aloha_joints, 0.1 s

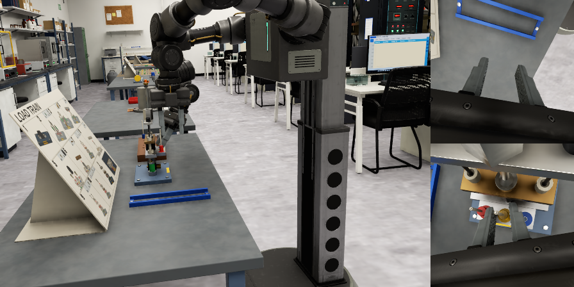R joints 86 6 -119 109 -58 -48 -8, 511 -33 883, 55 16 -82, 28 -96 0, 21. L joints 109 34 -122 110 -65 8 -108, 499 264 991, 0 0 -100, -100 2 0, 42. Torso joints 794. Base. Camera 623 1394 1242, -21 -94 -25, -97 23 -5
[1.901, 0.592, -2.133, 1.918, -1.128, 0.133, -1.887, 0.38, 1.504, 0.105, -2.081, 1.906, -1.018, -0.837, -0.132, 0.20, 0.794, 0.000, 0.000, 0.000]

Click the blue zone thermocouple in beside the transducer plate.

[1.901, 0.593, -2.133, 1.920, -1.128, 0.132, -1.886, 0.38, 1.514, 0.100, -2.079, 1.949, -1.068, -0.849, -0.066, 0.25, 0.794, 0.000, 0.000, -0.001]
